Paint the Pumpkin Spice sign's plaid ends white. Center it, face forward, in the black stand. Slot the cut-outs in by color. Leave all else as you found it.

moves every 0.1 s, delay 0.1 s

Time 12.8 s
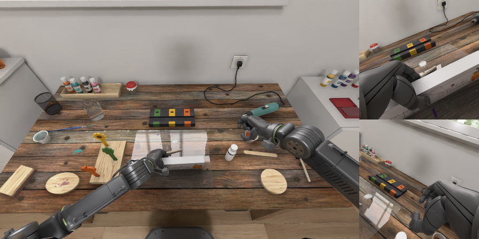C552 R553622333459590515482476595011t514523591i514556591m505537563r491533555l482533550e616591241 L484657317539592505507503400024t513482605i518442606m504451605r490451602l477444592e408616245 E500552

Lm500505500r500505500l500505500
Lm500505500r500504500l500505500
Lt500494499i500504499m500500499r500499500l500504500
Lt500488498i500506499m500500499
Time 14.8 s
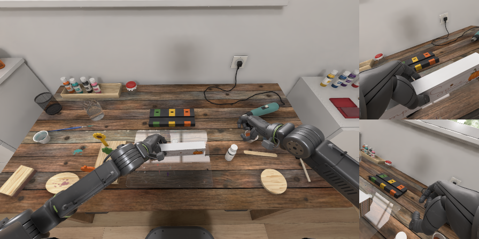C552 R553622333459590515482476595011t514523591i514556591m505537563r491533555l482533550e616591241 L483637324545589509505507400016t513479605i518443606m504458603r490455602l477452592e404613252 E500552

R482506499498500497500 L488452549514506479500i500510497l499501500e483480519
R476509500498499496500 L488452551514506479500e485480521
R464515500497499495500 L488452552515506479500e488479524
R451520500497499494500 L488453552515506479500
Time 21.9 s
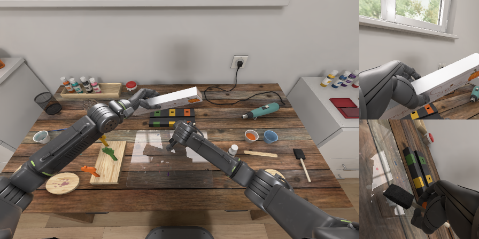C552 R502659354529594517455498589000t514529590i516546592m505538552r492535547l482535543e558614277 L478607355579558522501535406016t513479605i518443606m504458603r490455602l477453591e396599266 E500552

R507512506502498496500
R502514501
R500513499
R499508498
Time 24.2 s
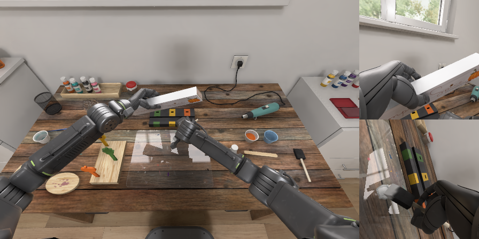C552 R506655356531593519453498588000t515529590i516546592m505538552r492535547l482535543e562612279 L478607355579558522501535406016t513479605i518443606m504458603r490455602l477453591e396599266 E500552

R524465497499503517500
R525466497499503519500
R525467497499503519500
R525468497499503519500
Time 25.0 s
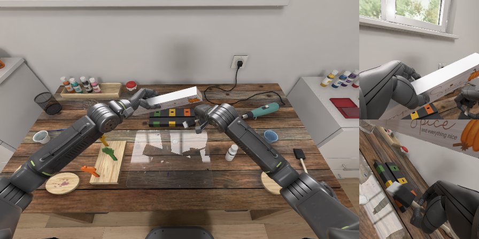C552 R519633355494599516462483591000t516529590i516546592m505538552r492536547l482535543e582610273 L478607355579558522501535406016t513479605i517443606m504458603r490455602l476452592e396599266 E500552

R526466497499503521500
R528463497499503523500
R527461497499503524500
R525461497498504524500 Ll500499501
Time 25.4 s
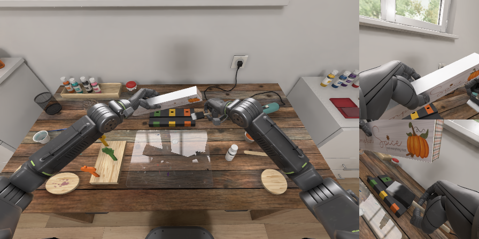C552 R526623354472595515470477592000t516529590i516546592m505538552r492536547l482535543e591607269 L477607355579558522501535406016t513479604i517443606m504458603r490455602l476454591e396599266 E500552

R520462497499503523500
R516463497499503521500
R510466498499503519500 Ll501502499
R504467499499503517500
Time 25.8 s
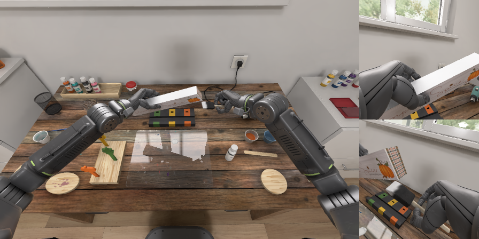C552 R533610354449585515480472594000t516529590i516546592m505538552r492536547l482535543e598604265 L477607355579558522501535406016t513479604i517443606m504458603r490455602l476452592e396599266 E500552

R497469500499502516500
R491468500499502515500 Lt501486497l499499500
R483467501499502515500
R477469501499502514500t500505498
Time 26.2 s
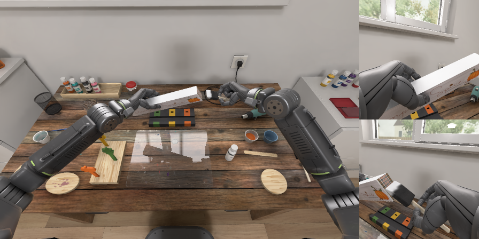C552 R532599354435574515488470595000t516529590i516546592m505538552r492536547l482535543e598604265 L477607355578558522501535406016t513479604i517443606m504458603r490455602l477454591e396599266 E500552

R473480502500502511500
R473492502
R480499501
hold
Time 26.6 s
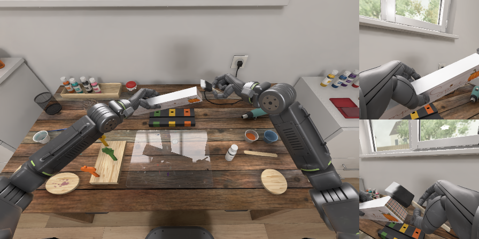C552 R524592355426565516494470595000t515529590i516546592m505538552r492536547l482535543e593606268 L477607355578558522501535406016t513479605i517443606m504458603r490455602l476453592e396599266 E500552

R496500499
hold
hold
hold
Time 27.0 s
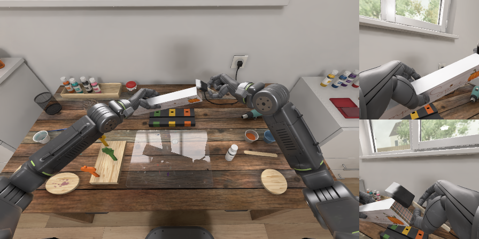C552 R522592355426565516495470595000t515529590i516546592m505538552r492536547l482535543e591607269 L477607355579558522501535406016t513479605i517443606m504458603r490455602l476452592e396599266 E500552

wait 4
R496504499500502498500
R493508500500504496500
R497516504
R505523507
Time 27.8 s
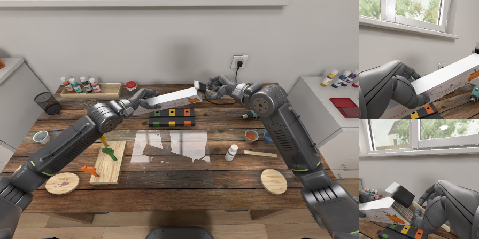C552 R520594355427566518496470595000t515529590i516546592m505538552r492536547l482535543e590608269 L477607355578558522501535406016t513479605i517443606m504458603r490455602l476452592e396599266 E500552

R512529510
R516532511
R517533512
R516532512
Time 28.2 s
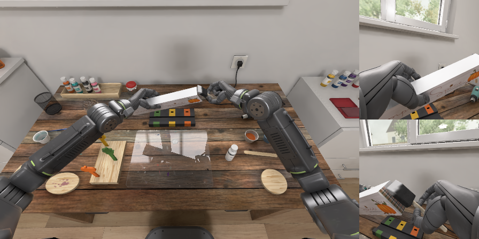C552 R524603359428567519497470595000t515529590i516546592m505538552r492536547l482535543e590609267 L477607355578558522501535406016t513479605i517443606m504458603r490455602l476453592e396599266 E500552

R516532512
R516529511
R517514505
R515494497
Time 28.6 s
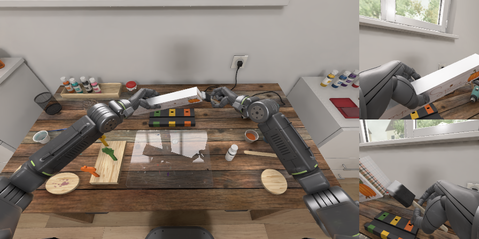C552 R529613363428567519497470595000t515529590i516546592m505538552r492536547l482535543e591609266 L477607355578558522501535406016t513479605i517443606m504458603r490455602l476453592e396599266 E500552

R503473484502502500500
R488459474503503500500
R475451468504504501500
R469452468504504501500 Lt500486496l501500500
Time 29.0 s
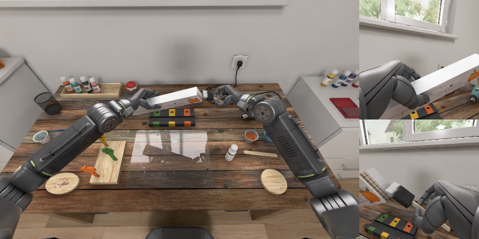C552 R529605358429567522499468595000t515529590i516546592m505538552r492536547l482535543e593608264 L477607355578558522501535406016t513479605i517443606m504458603r490455602l476453592e396599266 E500552

R472466477
R479485488502501501500t499504499i501495497
R492506499
R504520506
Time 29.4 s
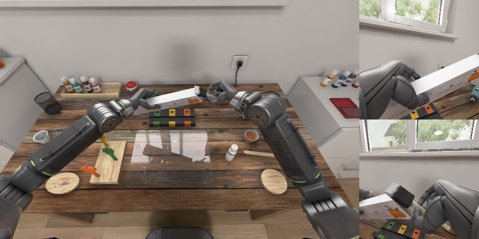C552 R521596352429566526502465594000t514529591i516545591m505538552r492536547l482535543e589611263 L478607355579558522501535406016t512479605i517443606m504458603r490455602l477452592e396599266 E500552

R512528510
R515531511
R516532512t501505498
R516533512 Lt502486497l499500500
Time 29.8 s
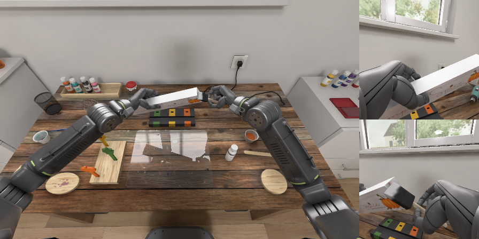C552 R524604355429565525501465594000t514529591i516545591m505538552r492536547l482535543e590611261 L477607355578558522501535406016t512479604i517443606m504458603r490455602l477452592e396599266 E500552

R516533512
R517529511
R517513505
R516497498
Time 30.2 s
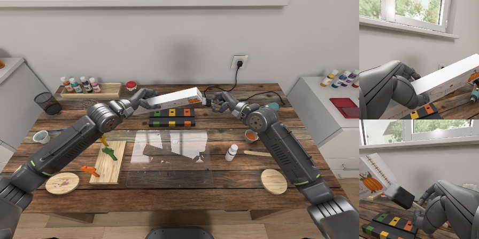C552 R529615359428565525501465594000t514529591i516545591m505538552r492536547l482535543e592610260 L477607355578558522501535406016t513479605i517443606m504458603r490455602l476452592e396599266 E500552

R512489495
hold
hold
hold
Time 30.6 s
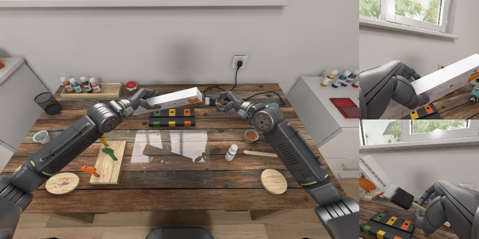C552 R533613359429565526502465594000t514529591i516545591m505538552r492536547l482535543e595608260 L477607355579558522501535406016t512479605i517443606m504458603r490455602l476452592e396599266 E500552

hold
hold
R491481492496503502500
R482464486493506504500
R473449483494507504500
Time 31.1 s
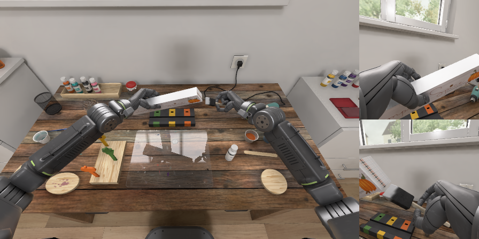C552 R532612358428565525502466594000t514529591i516545591m505538552r492536547l482535543e595609259 L477607355578558522501535406016t512479605i517443606m504458603r490455602l476452592e396599266 E500552

R469447485498506503500t502505497i501496498
R472461490
R479482496501502501500
R492504502
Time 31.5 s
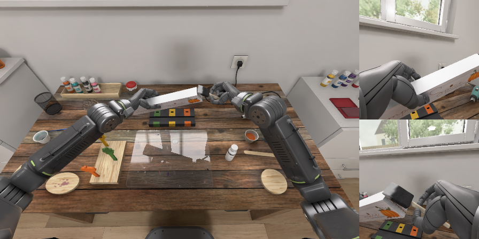C552 R523596354428564527510470595000t515529590i516545591m505538552r492536547l482535543e588612263 L478607355579558522501535406016t512479605i517443606m504458603r490455602l476452592e396599266 E500552

R504519508
R512527511
R515531512
R516532512
